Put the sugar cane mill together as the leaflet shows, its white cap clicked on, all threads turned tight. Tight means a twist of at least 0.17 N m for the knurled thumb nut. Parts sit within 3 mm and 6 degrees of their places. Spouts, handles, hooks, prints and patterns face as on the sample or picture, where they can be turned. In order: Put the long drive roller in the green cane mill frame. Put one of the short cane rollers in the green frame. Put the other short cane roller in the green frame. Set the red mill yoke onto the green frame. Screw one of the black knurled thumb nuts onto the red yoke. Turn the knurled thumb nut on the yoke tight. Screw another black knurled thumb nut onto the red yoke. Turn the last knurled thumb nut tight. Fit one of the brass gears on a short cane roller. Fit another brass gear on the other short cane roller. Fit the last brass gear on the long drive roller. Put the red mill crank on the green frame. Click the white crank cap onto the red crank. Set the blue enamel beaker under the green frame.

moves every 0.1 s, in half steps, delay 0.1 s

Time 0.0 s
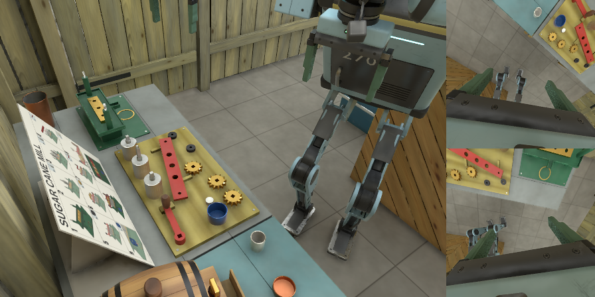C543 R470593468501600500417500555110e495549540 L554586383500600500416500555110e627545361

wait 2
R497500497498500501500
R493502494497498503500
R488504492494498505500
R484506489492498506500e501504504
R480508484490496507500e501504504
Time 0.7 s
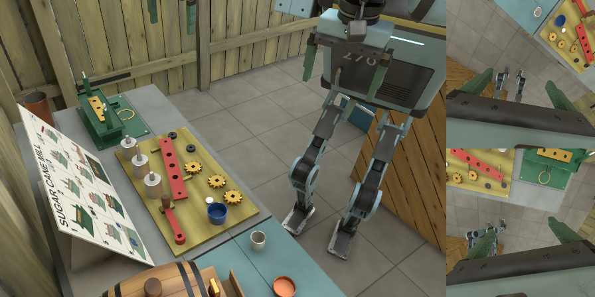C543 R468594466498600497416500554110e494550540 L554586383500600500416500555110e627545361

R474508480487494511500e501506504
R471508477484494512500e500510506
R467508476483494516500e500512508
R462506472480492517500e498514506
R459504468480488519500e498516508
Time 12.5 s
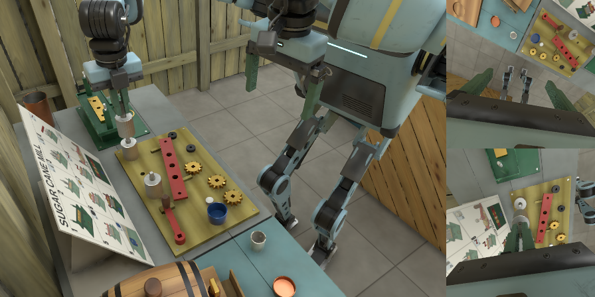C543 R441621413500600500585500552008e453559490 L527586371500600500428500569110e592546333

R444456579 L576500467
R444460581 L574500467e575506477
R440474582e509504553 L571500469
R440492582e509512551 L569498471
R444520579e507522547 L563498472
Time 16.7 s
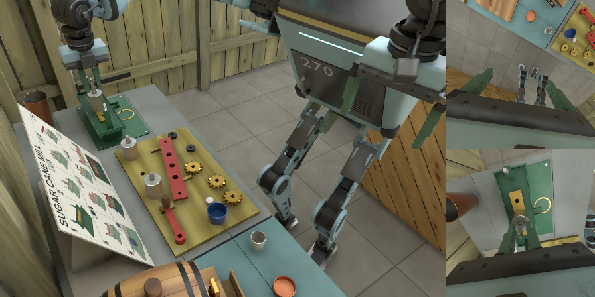C543 R411635456500600500585500553022e456571518 L564586355500600500428500569110e630553323

hold
R502492498500500500540
R507484491500502500540
R521490472500506500539
R537502451500510500500e494486477
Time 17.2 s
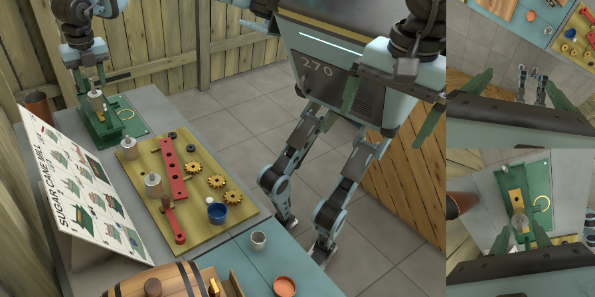C543 R412633454500600500585500552053e456571518 L564586355500600500428500569110e630553323

R549510434500512500500
R556510425500514500500
R558512423500514500500
R558512421498514500500
R558514421498516500500
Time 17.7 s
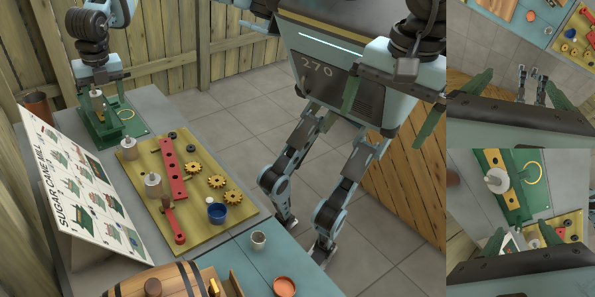C543 R426636436500600501591500541071e454568508 L564586355500600500428500569110e630553323

R558512423500516500500e492490439
R551512431500512500500e496486443
R542514442498510500500
R525520466
R512522485
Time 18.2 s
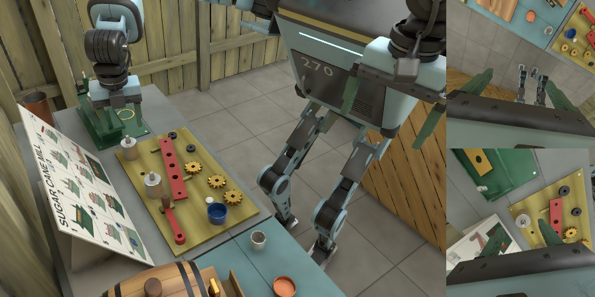C543 R440640417499600500595501530071e452566493 L564586354500600500428500569110e630553323

R502516496500502500500
hold
hold
hold
R502514500500500498486
R502532500
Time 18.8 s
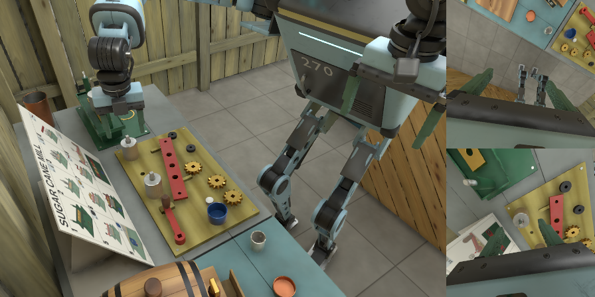C543 R441642416500600500596500529071e452567491 L564586355500600500428500569110e630553323

R500550500
R500558500
R500548500
R500530500
R500514500
